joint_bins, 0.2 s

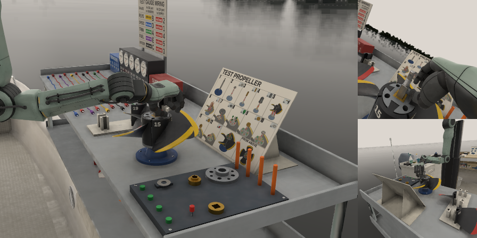R joints 24 -2 106 51 -56 -43, 611 -47 1056, 45 29 -84, 85 14 51, 20, tips 26 37 144, 27 76 149, 4 75 148, -14 48 80. Torso joints 832. Base. Camera 69 -1185 1466, 43 84 -33, 89 -45 1

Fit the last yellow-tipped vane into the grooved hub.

128 128 128 128 128 128 76 128 128 128 128 128 128 128 128 128 128 128 128 128 128 128 128
